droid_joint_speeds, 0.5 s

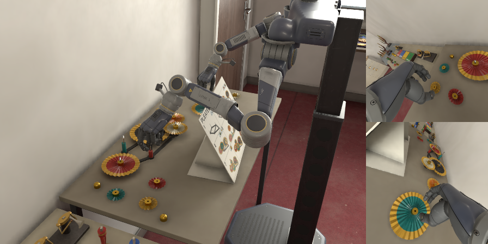R joints 58 74 -114 79 115 -42 -67, 478 -208 893, 0 0 -100, 33 94 0, 34, tips 15 22 124, 24 71 125, 6 71 125, -10 40 66, -21 39 59. L joints 85 58 -84 101 25 -86 67, 442 480 1004, 0 0 -100, -54 -84 -1, 34, tips 15 -22 125, 24 -71 125, 7 -71 125, -10 -40 66, -21 -39 60. Torso joints 684. Base. Camera -91 1439 1735, 34 -79 -50, -92 -40 0

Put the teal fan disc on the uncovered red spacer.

[0.00, -0.06, -0.01, -0.05, -0.01, 0.00, -0.04, 0.64, 0.000, 0.000, 0.000, 0.000, 0.000, 0.000, 0.000, 0.000, 0.000, 0.000, 0.000, 0.000, 0.000, 0.000, 0.000, 0.00, 0.00, 0.00, 0.00, 0.00, 0.00, 0.00, 0.65, 0.000, 0.000, 0.000, 0.000, 0.000, 0.000, 0.000, 0.000, 0.000, 0.000, 0.000, 0.000, 0.000, 0.000, 0.000, 0.000, 0.000, 0.000, 0.000]
